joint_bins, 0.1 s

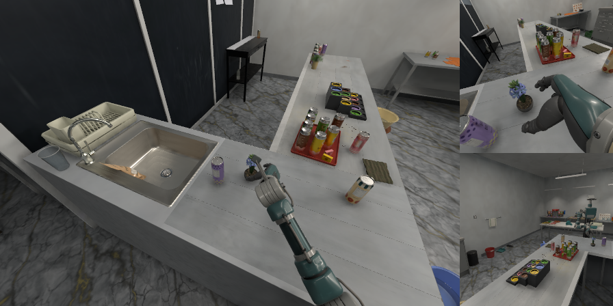R joints 21 13 -31 100 -11 -65 97, 632 -30 154, 50 50 -71, 70 -71 0, 87, tips 15 -4 124, 24 98 126, 6 98 125, -10 40 66, -22 39 60. Torso joints 896. Base. Head 9 43. Camera 138 12 722, 72 11 -69, 15 -99 0

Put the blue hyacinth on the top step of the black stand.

128 128 128 128 128 128 128 231 128 128 128 128 128 128 128 128 128 128 128 128 128 128 128 128 133 131 128 128 128
